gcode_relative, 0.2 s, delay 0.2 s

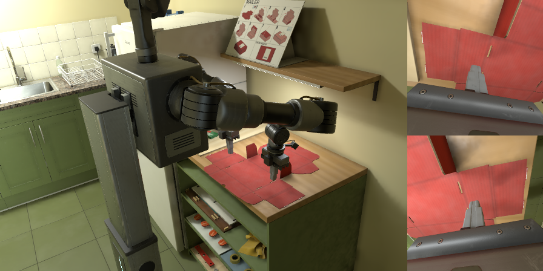R 473 -103 59, 1 10 -100, -2 -100 -10, 0. L 478 189 58, 0 -9 -100, -2 -100 9, 0. Base. Camera -369 -975 843, 47 77 -43, 83 -55 -8

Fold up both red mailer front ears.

T1 G91 G1 X-19.8 Y-13.6 Z-6.8 A-0.6 B0.0 C0.0 S0.0
T2 G91 G1 X-19.6 Y14.4 Z-6.9 A1.4 B-0.2 C0.0 S0.2
